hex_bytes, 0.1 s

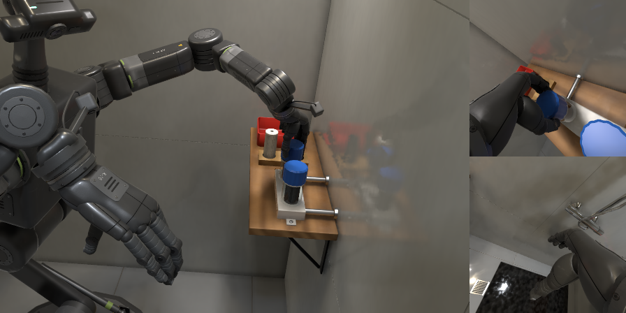R -113 413 419, 0 100 0, 98 0 -19, 96, tips 15 -12 123, 21 106 124, 4 106 125, -13 107 122, -28 104 102. L 188 562 989, 0 100 -1, -58 0 -81, 52, tips 14 -12 124, 24 -79 125, 6 -79 125, -10 -43 56, -22 -42 51. Base. Camera 688, 3 52 86, 100 -6 0

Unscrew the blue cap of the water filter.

7FB8018028008008000008008008008008008008008008008008008008008008007FD8057F97FF7FB66E9C67FD82F80C7FE7EC8068037EF808800800800800800800800800800
